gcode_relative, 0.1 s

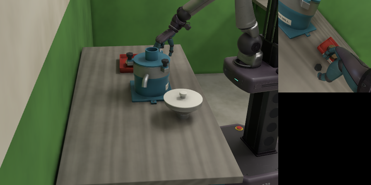R 434 -195 67, 0 0 -100, 100 9 0, 57, tips 15 11 124, 23 83 125, 7 83 125, -10 40 66, -21 39 60. Base. Camera 996 1455 784, -22 -85 -48, -97 25 0

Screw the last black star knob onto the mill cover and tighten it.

G91 G1 X-0.2 Y-0.4 Z-0.5 A0.0 B0.0 C0.0 S57.2
